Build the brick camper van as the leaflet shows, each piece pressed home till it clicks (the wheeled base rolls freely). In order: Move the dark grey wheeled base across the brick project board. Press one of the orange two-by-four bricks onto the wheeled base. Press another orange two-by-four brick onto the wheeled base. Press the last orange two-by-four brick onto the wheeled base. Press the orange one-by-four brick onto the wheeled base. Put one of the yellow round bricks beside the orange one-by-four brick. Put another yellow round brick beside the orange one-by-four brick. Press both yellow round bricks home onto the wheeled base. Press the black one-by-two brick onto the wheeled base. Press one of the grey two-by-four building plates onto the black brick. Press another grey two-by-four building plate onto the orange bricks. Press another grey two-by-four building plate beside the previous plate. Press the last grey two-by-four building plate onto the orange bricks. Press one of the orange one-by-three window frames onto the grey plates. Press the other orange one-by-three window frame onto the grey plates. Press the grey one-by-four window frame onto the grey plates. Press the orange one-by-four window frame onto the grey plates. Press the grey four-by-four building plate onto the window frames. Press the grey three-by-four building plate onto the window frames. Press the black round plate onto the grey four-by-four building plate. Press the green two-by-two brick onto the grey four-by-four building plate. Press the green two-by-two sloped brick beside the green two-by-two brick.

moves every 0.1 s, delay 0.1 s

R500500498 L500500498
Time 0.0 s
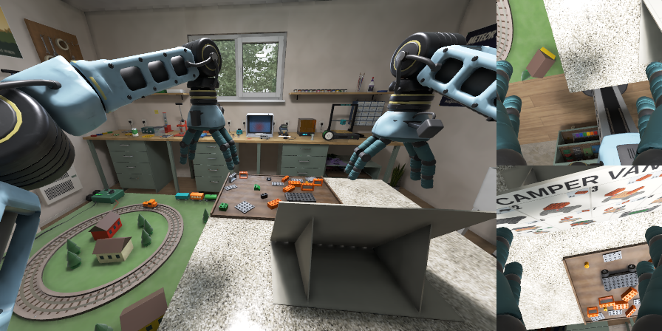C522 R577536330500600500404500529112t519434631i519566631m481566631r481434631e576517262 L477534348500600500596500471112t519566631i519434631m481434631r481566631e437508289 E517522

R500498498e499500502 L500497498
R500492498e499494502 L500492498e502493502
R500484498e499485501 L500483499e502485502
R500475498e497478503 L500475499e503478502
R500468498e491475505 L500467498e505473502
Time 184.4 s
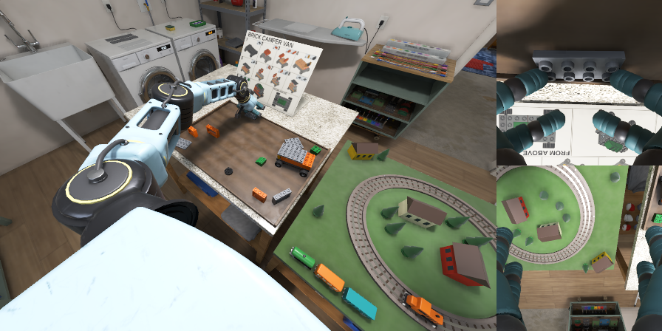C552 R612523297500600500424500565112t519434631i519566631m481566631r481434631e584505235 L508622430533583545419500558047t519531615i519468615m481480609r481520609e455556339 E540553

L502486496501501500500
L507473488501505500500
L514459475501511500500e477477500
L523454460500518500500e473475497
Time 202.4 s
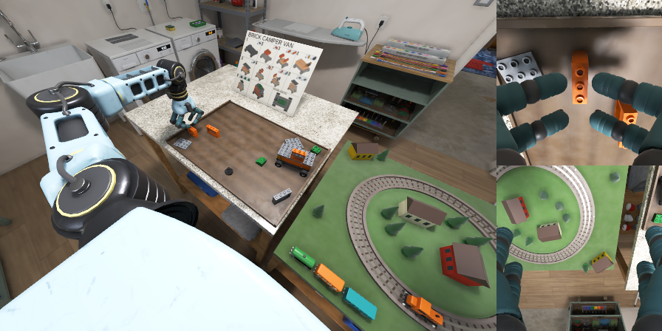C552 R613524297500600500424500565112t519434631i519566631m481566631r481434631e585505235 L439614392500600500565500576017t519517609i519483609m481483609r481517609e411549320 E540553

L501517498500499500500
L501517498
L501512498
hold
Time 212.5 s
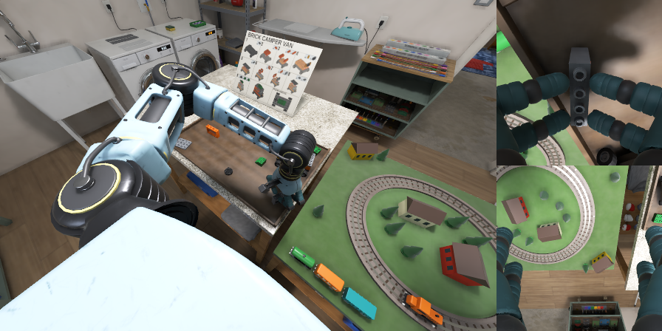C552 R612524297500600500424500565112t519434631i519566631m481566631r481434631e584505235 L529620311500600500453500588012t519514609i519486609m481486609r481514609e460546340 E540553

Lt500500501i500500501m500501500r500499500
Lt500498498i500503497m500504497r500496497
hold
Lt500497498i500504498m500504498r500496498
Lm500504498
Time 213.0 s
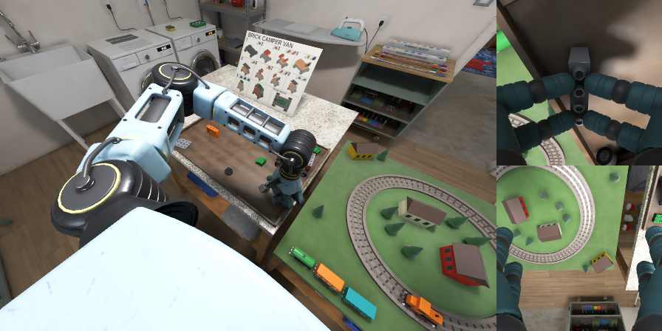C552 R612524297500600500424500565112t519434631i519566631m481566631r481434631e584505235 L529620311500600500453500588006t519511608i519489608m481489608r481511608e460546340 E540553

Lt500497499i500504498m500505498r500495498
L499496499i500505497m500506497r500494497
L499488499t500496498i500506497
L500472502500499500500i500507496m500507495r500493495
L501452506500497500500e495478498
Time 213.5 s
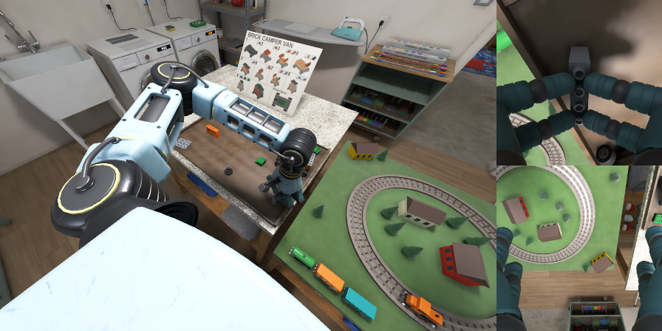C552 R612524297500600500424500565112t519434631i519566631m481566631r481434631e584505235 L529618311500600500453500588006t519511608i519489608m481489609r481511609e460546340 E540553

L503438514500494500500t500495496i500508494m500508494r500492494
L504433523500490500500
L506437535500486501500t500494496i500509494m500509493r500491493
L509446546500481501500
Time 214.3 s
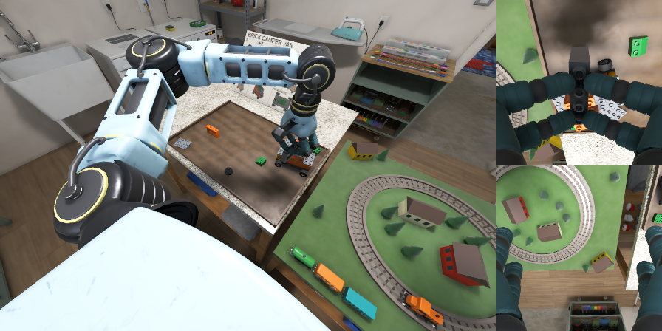C552 R612523297500600500424500565112t519434631i519566631m481566631r481434631e584505235 L533586334500600499427501569006t519511608i519489608m481489609r481511609e456534339 E540553

L510526558501476500500
L508540543501482500500e514513502
L505544527501489500500
L502538513502494500500
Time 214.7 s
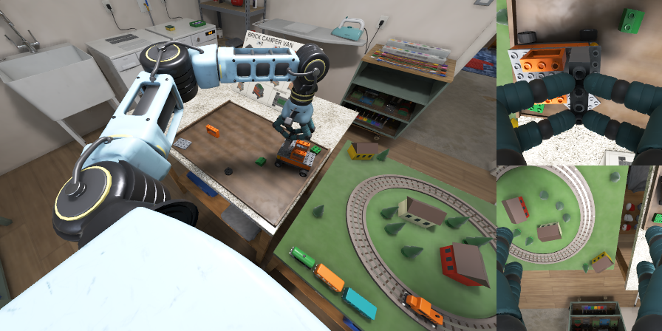C552 R612524297500600500424500565112t519434631i519566631m481566631r481434631e584505235 L537594352500600498413501549006t519511608i519489608m481489609r481511609e461537339 E540553

L500526505
hold
hold
hold
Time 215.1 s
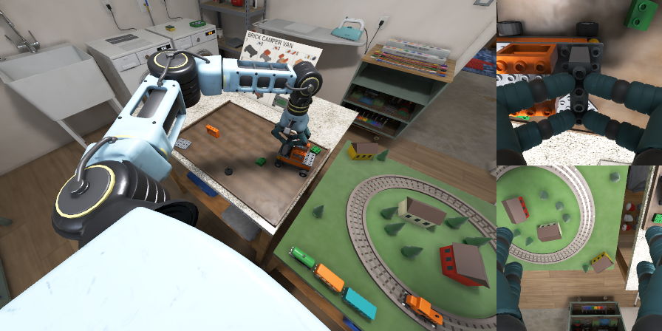C552 R612524297500600500424500565112t519434631i519566631m481566631r481434631e584504235 L537603354500600500411500546006t519511608i519489608m481489609r481511609e462540339 E540553

hold
hold
L499501498500500499500
hold
L499502499
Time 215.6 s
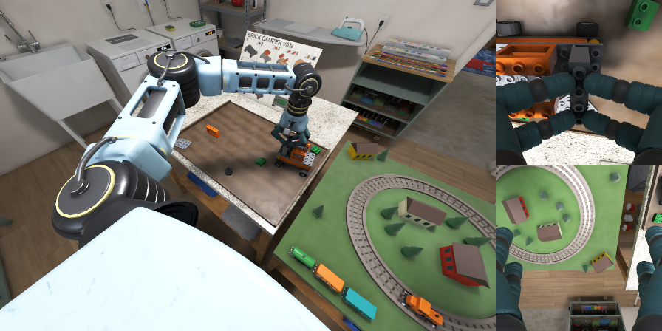C552 R612524297500600500424500565112t519434631i519566631m481566631r481434631e584504235 L537603354500600500411500546006t519511608i519489608m481489609r481511609e462540339 E540553

hold
L500501499
L500501499
L500502499
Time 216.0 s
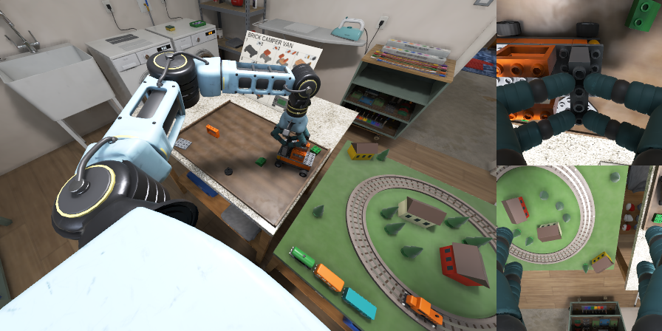C552 R612524297500600500424500565112t519434631i519566631m481566631r481434631e584504235 L537604354501600500411501546006t519511608i519489608m481489609r481511609e461541340 E540553

L499503499
L499505499
L500507499
L500509500
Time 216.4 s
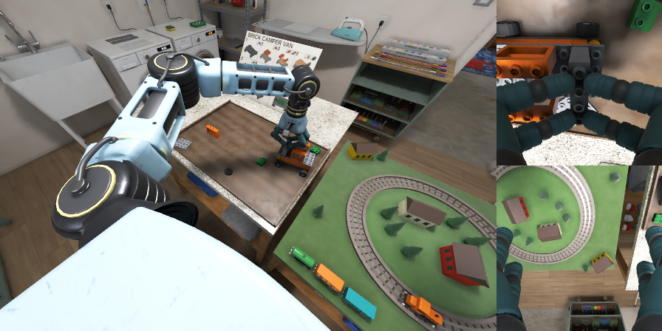C552 R612524297500600500424500565112t519434631i519566631m481566631r481434631e585504235 L537605355501600500411501546006t519511608i519489608m481489609r481511609e462541340 E540553

L500511501
L500509501
L499509501499500500500
L499505500
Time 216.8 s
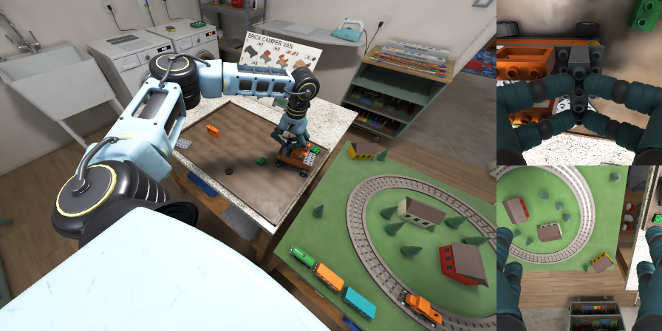C552 R612524297500600500424500565112t519434631i519566631m481566631r481434631e585505236 L538606355501600500411501546006t519511608i519489608m481489608r481511608e462542341 E540553

L499502500
L499501499
hold
hold
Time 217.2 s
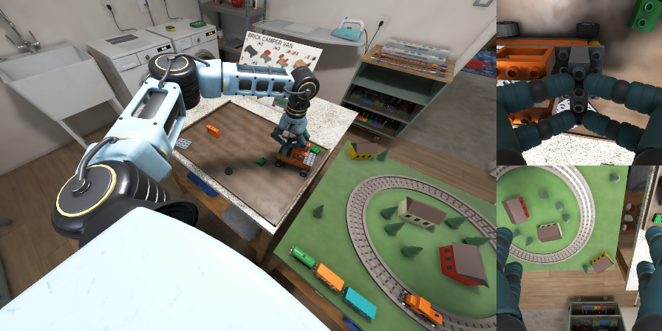C552 R612524297500600500424500565112t519434631i519566631m481566631r481434631e585505236 L537605355501600500411502546006t519511608i519489608m481489608r481511608e462542340 E540553

hold
L499500499t500497498i500505497m500506497r500495497
L499498499t500500499i500500499m500500499r500500499
L499491499t500502500i500498500m500498500r500502500
L497482500500502500500t500505500i500495500m500495500r500505500
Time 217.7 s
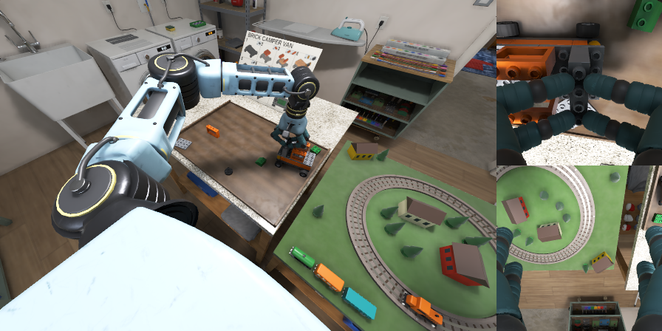C552 R612524297500600500424500565112t519434631i519566631m481566631r481434631e584505235 L537605355501600499411501546006t519511608i519489608m481489608r481511608e461542340 E540553

L485471506500510500500
L470466514500520500500t500504501i500496501r500504501
L454471521500530500500m500498501r500503501
L443481526500537500500
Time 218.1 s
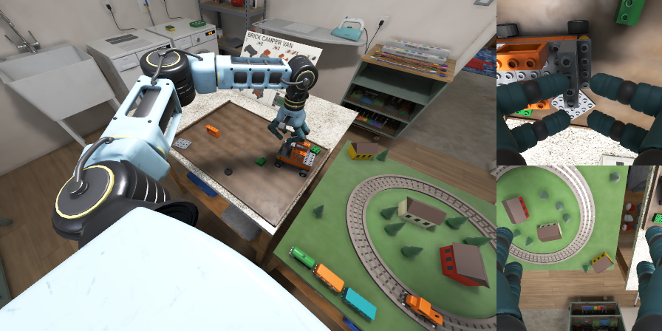C552 R612524297500600500424500565112t519434631i519566631m481566631r481434631e584504235 L533598356501600499416502553015t519515608i519484608m481485608r481515608e457539339 E540553

L438491529500541501500
L436497530501542501500t500501500m500499500
L436501530501542501500
L436504530501542501500
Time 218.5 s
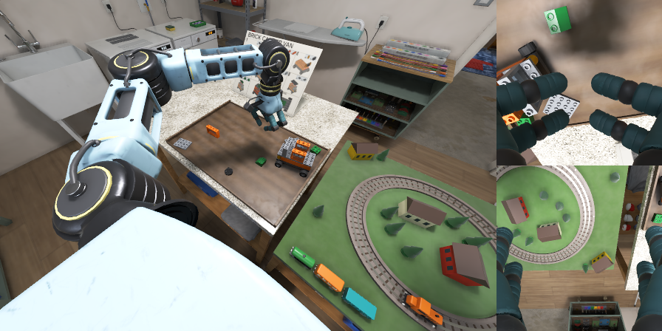C552 R612524297500600500424500565112t519434631i519566631m481566631r481434631e585504235 L515593366501600499445502584017t519516609i519484609m481484609r481517609e443540338 E540553

L436507530501543501500
L436509530501543501500
L437512530501542501500
L437515529501542501500
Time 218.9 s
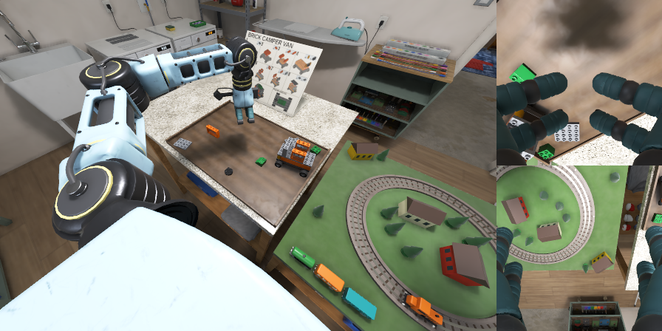C552 R612524297500600500424500565112t519434631i519566631m481566631r481434631e585505235 L495595376501600499489501599018t519517609i519484609m481483609r481517609e430543333 E540553

L438519529501541501500
L440524528501541501500
L445530525501537500500
L454534521501531500500
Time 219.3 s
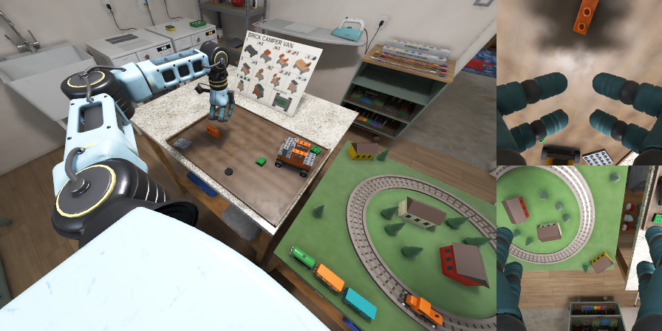C552 R612524297500600500424500565112t519434631i519566631m481566631r481434631e585505235 L475601386500600499534501594018t519517609i519484609m481483609r481517609e423546329 E540553

L468532514501521500500
L481527508501513501500
L491517503
L497508500
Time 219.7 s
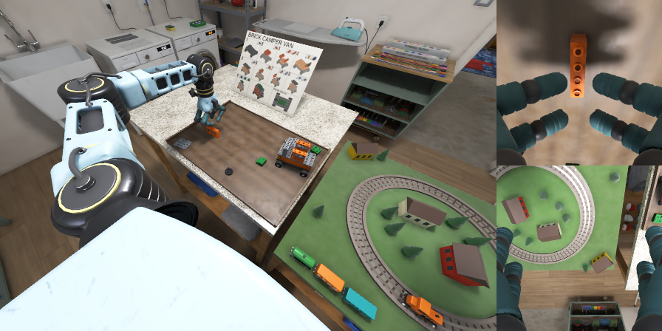C552 R612524297500600500424500565112t519434631i519566631m481566631r481434631e585505235 L463612392500600499559501581018t519517609i519484609m481483609r481517609e421548328 E540553

hold
hold
hold
L500505498
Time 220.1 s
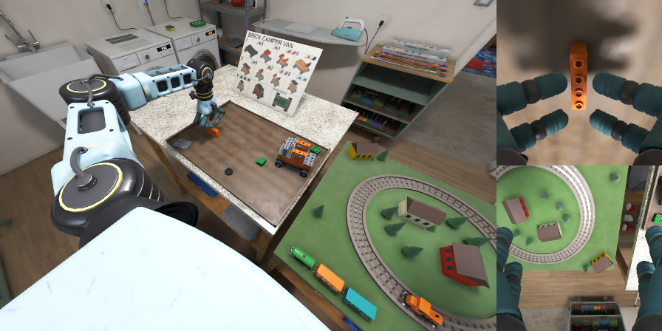C552 R612524297500600500424500565112t519434631i519566631m481566631r481434631e585505235 L462614392500600499561501579018t519517609i519484609m481483609r481517609e421548328 E540553

L501511498501499500500
L501516498
L501517498501499499500
L500512498
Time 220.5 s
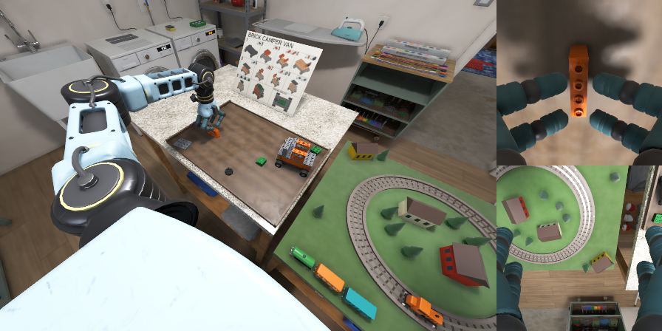C552 R612524297500600500424500565112t519434631i519566631m481566631r481434631e585505235 L462618392500600500561500580018t519517609i519484609m481483609r481517609e421549328 E540553

L500506498
hold
hold
hold
Lt500495500i500505500m500505500r500495500
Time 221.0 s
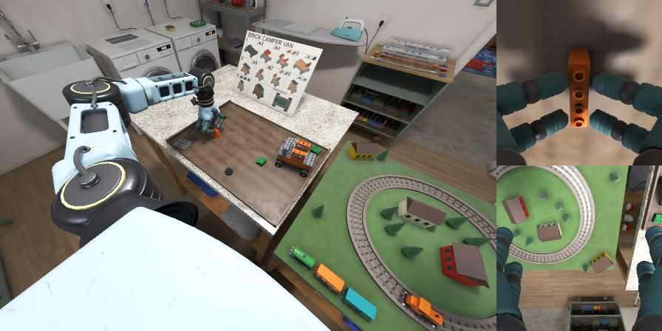C552 R612524297500600500424500565112t519434631i519566631m481566631r481434631e585505235 L462620392501600500560499580018t519517609i519484609m481483609r481517609e421549328 E540553

hold
Lm500505500r500495500
Lt500499500i500500501m500505500
Lt500498498i500503497m500504497r500496497
Li500504497
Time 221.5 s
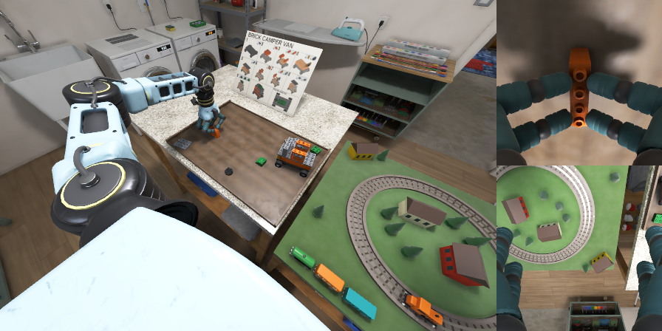C552 R612524297500600500424500565112t519434631i519566631m481566631r481434631e585505235 L462620392501600500560499580010t519513609i519487609m481487610r481513610e421549328 E540553

hold
Lt500499500i500502499
Lt500498500i500503499m500502499r500497499
Lm500503499
L500495498t500498499i500504498m500504498r500495498
L501486498t500497498i500505497m500505497r500495497
L506469496500502500500r500494496
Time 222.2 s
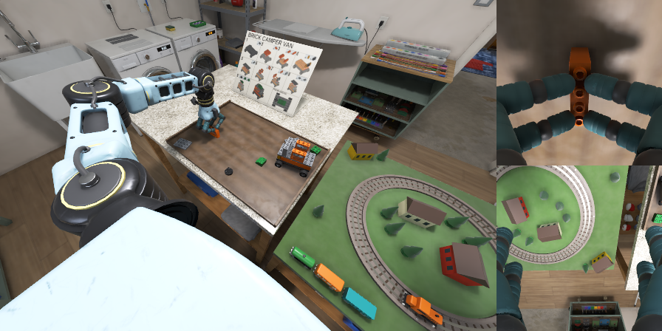C552 R612524297500600500424500565112t519434631i519566631m481566631r481434631e585505235 L462620392500600500560499580006t519511608i519489608m481489608r481511608e421549328 E540553

Re499502502 L513448492500505500500i500506496m500506496e500488500
L525435486500510500500t500496498i500507496r500493495
L537432480500515501500t500496497m500507495
L548438474500520501500t500495497i500508495m500508495r500492494
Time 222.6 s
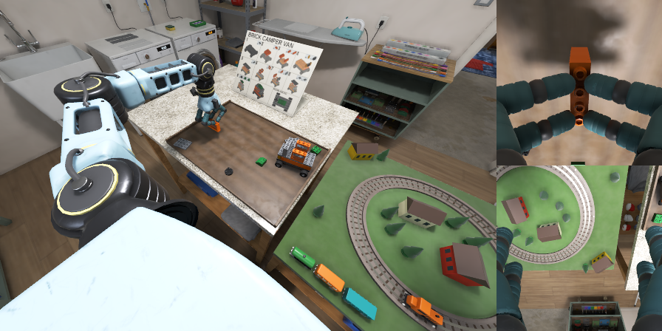C552 R612524297500600500424500565112t519434631i519566631m481566631r481434631e585505235 L465607390501600501564499577006t519511608i519489608m481489608r481511608e420547327 E540553

L557447470500524501500i500508494m500508494r500491493
L563456466499527500500t500494496i500509494m500509494
L567464464499528500500i500509493m500509493r500490493
L570472463499529500500
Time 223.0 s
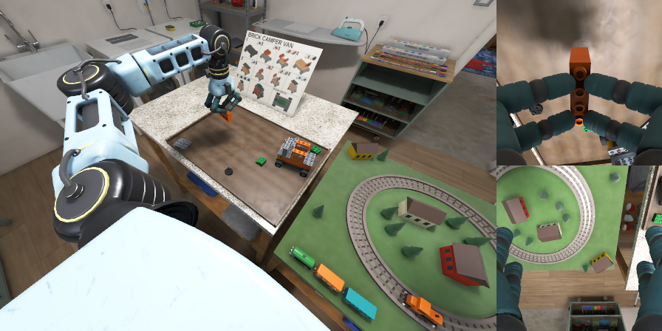C552 R612524297500600500424500565112t519434631i519566631m481566631r481434631e585505235 L482589382500600501580499560006t519511608i519489608m481489608r481511608e425542331 E540553

L572479462500530500500e543483516
L573485461500531500500
L573490461500531500500
L574495461499531499500
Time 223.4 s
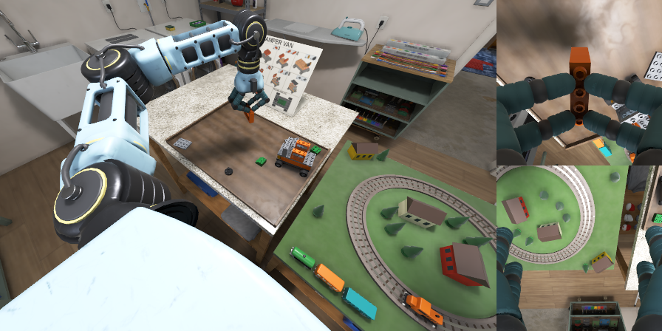C552 R612523297500600500424500565112t519434631i519566631m481566631r481434631e585505235 L505581371500600501595500530006t519511608i519489608m481489608r481511608e437538336 E540553

L574500461499531499500
L575505461499531499500
L574511461500531499500
L572519462500530499500
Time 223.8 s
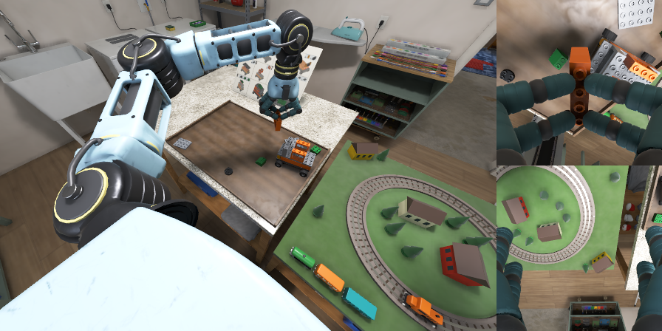C552 R612523297500600500424500565112t519434631i519566631m481566631r481434631e584505235 L528580359499600500600501496006t519511608i519489608m481489608r481511608e455535339 E540553

L570527463500529499500e564507493
L561536467500525499500e557512491
L548546474500520499500e545518491
L531548482500513499500e530519493
